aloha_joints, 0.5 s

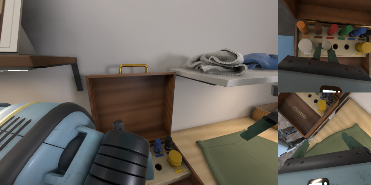R joints 58 88 15 129 123 -95 -13, 350 -336 179, 21 40 -89, 88 -47 -1, 110. L joints 142 13 -91 123 -102 91 -73, 426 -11 83, 50 -4 -86, -7 -100 1, 21. Torso joints 304. Base. Head -9 20. Camera 238 -14 395, 93 -14 -34, -15 -99 0
[2.481, 0.222, -1.585, 2.148, -1.784, 1.591, -1.273, 0.19, 1.009, 1.530, 0.267, 2.246, 2.143, -1.662, -0.230, 1.00, 0.304, 0.000, 0.000, 0.000, -0.149, 0.350]

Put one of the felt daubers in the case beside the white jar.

[2.472, 0.219, -1.596, 2.154, -1.791, 1.591, -1.265, 0.16, 1.008, 1.531, 0.266, 2.246, 2.143, -1.661, -0.231, 1.00, 0.304, 0.000, 0.000, 0.000, -0.149, 0.350]
